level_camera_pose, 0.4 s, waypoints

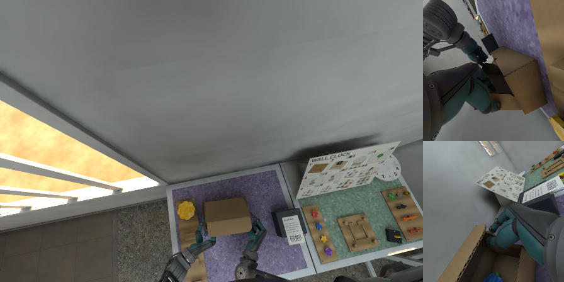R 175 877 -21, -31 23 92, 95 0 32, 0, tips 18 36 123, 23 48 124, 7 45 63, -10 43 55. L -11 881 -45, 14 12 98, -99 0 14, 16, tips 15 -23 124, 15 -65 125, 7 -43 71, -10 -40 64. Base. Head -11 69. Camera 989, 0 93 36, 100 0 0
R544719245469523592595500532000t500500500i500500500m500500500r500500500 L497720239514512598401500514016t500500500i500500500m500500500r500500500 B500500500 E500500

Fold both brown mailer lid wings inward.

R543719245468523592595501532000t497513495i496489494 L495720233517513598401500517011t503494500i500501500m500500503r500501501
